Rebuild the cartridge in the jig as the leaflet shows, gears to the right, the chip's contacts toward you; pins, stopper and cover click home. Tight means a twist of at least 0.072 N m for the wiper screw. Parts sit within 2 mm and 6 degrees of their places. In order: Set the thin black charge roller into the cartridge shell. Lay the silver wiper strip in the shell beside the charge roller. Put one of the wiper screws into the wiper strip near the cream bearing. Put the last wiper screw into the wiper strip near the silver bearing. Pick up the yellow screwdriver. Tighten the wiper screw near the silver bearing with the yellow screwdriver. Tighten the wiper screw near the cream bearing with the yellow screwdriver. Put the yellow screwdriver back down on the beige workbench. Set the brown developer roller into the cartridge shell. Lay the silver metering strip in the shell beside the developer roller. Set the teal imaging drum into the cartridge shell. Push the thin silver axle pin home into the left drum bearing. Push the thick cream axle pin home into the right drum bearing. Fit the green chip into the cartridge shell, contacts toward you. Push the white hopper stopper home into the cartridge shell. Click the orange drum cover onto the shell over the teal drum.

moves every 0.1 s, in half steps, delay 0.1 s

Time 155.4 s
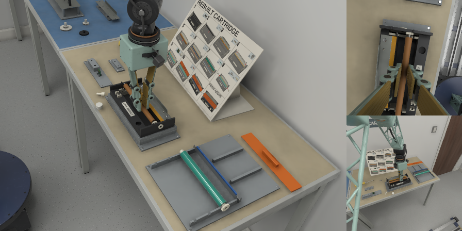C541 R489687471500600501415500448014e408518478

R500522500
R500522500
R500514500
hold
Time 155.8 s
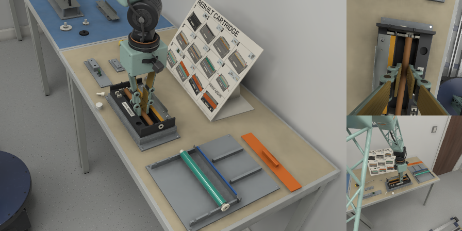C541 R489692471500600500415500448014e411520478

hold
R500506500500500498510
R500506500500500498504
hold
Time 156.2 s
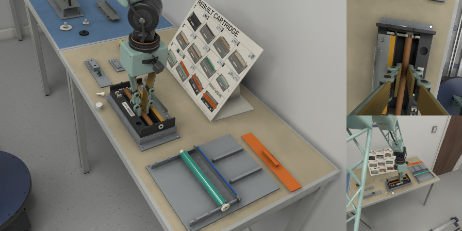C541 R489692471500600500415500448014e411520478

hold
hold
R498508500
hold
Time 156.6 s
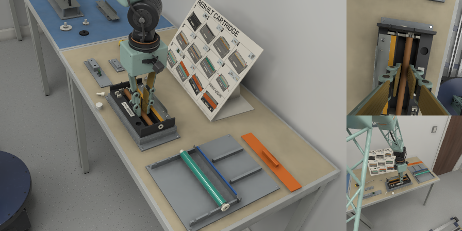C541 R489692471500600500415500448018e411520478

hold
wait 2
R500482498500498500500
R505456495500492500497
R518436481502470498500
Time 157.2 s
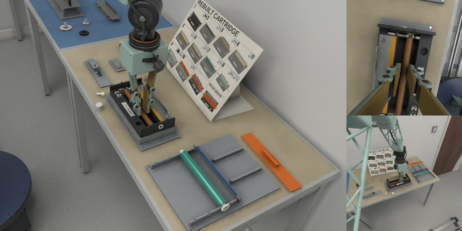C541 R490690470500600500415500447019e410520478

R536440465502446498500
R547462453500430500500
R551486452500426500500
R552500450500424500500
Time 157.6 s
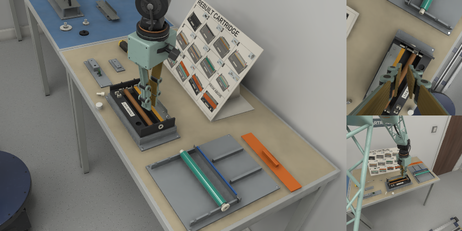C541 R497679463500600501444501417015e407517475

R552502448498424500500
R552500450498422498500
R552500450498422498500
R550500447498422498500
